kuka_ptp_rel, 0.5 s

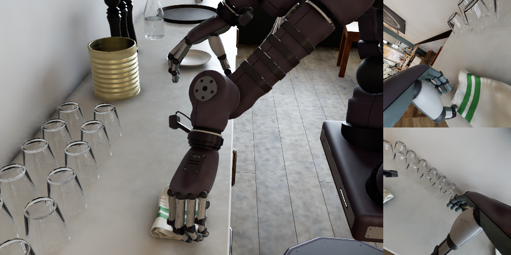R joints -48 18 -5 107 -50 50 68, 551 36 188, 0 0 -100, 100 0 0, 114, tips 15 -24 137, 21 109 141, 4 109 141, -13 110 136, -28 111 118. L joints -55 37 -65 117 -39 40 88, 537 357 28, -17 9 -98, -43 -90 -1, 36, tips 15 -16 139, 21 -67 141, 4 -68 140, -12 -68 136, -28 -71 121. Torso joints 449. Camera 485 873 554, 10 -85 -52, -99 -11 0

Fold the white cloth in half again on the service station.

R: PTP_REL {A1 0.01, A2 0.04, A3 0.00, A4 -0.05, A5 0.02, A6 0.01, A7 -0.03}
L: PTP_REL {A1 1.07, A2 1.07, A3 0.62, A4 -0.27, A5 0.63, A6 -0.33, A7 0.76}
L: GRIP(34.0)
L: SET_thumb({thumb_x -0.1, thumb_y -3.0, thumb_z 0.3})
L: SET_index({index_x 0.0, index_y 2.5, index_z -0.5})
L: SET_middle({middle_x 0.0, middle_y 2.5, middle_z 0.0})
L: SET_ring({ring_x 0.0, ring_y 2.5, ring_z 0.0})
L: SET_little({little_x 0.0, little_y 2.4, little_z 0.0})
